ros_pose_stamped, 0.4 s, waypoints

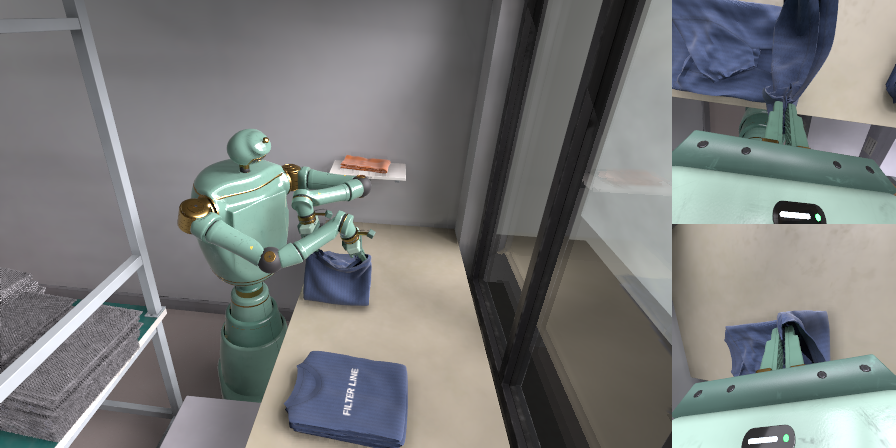R 484 200 1023, 16 46 -87, 58 -76 -30, 6. L 317 106 1047, 19 11 -97, 45 -90 -2, 6. Base. Camera 1222 -916 1877, -55 69 -47, 78 62 1
right_pose: {position: {x: 0.4843, y: 0.2002, z: 1.0230}, orientation: {x: -0.926, y: -0.281, z: -0.148, w: 0.205}}
right_gripper: {position: 0.0056}
left_pose: {position: {x: 0.3171, y: 0.1056, z: 1.0471}, orientation: {x: -0.967, y: -0.227, z: -0.108, w: 0.034}}
left_gripper: {position: 0.0061}
base: {forward: 0.0000, left: 0.0000, turn_left: 0.000}

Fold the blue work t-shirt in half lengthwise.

right_pose: {position: {x: 0.4743, y: 0.2160, z: 1.0273}, orientation: {x: -0.925, y: -0.280, z: -0.145, w: 0.211}}
right_gripper: {position: 0.0072}
left_pose: {position: {x: 0.3075, y: 0.1212, z: 1.0523}, orientation: {x: -0.963, y: -0.249, z: -0.092, w: 0.044}}
left_gripper: {position: 0.0071}
base: {forward: 0.0000, left: 0.0001, turn_left: 0.000}
